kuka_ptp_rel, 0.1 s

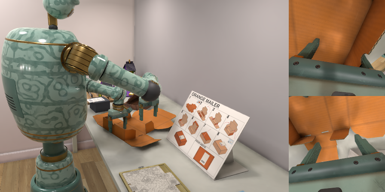R joints 63 25 -74 81 96 -105 -2, 499 -136 909, 1 1 -100, 100 -3 1, 93. L joints 49 9 -78 80 81 -103 9, 387 3 817, -5 -1 -100, -100 2 5, 91. Torso joints 406. Base. Camera -445 -1137 1456, 64 71 -30, 75 -67 3

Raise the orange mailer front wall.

R: PTP_REL {A1 -0.95, A2 -0.50, A3 0.00, A4 -1.22, A5 -1.47, A6 1.33, A7 -1.22}
L: GRIP(90.9)
